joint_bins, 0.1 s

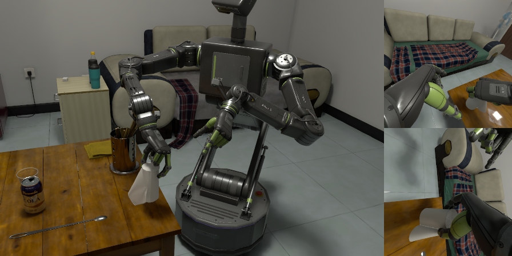R joints 84 28 -93 71 97 -49 -58, 615 -92 722, 37 -14 -92, 3 99 -14, 51, tips 15 10 124, 24 75 125, 7 77 126, -10 43 56, -22 42 51. L joints 54 30 -57 118 17 -86 116, 540 44 822, 42 -59 -70, -82 -57 0, 72, tips 15 12 123, 15 -106 124, 6 -44 75, -10 -40 66, -21 -39 60. Torso joints 231. Camera 1427 360 1323, -84 -33 -43, -39 92 5

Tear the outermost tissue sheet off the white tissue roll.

128 128 128 128 128 128 128 96 128 128 128 128 128 128 128 128 128 128 128 128 128 128 128 128 128 128 128 128 128 128 190 128 128 128 128 128 128 128 128 128 128 128 128 128 128 128 128
